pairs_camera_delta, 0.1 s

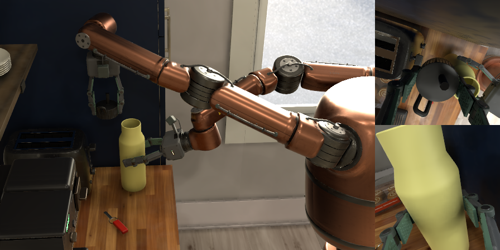R -185 97 1747, -94 23 25, 10 -52 85, 80. L -256 -56 1671, -1 85 52, 99 -5 11, 68. Camera 1122, 1 -85 -52

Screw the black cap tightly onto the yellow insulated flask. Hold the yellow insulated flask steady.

R: position x=+0 y=+1 z=-1 rotation rx=-0.5 ry=+0.0 rz=+0.0 grip=-15 | L: position x=+0 y=+0 z=+0 grip=-18
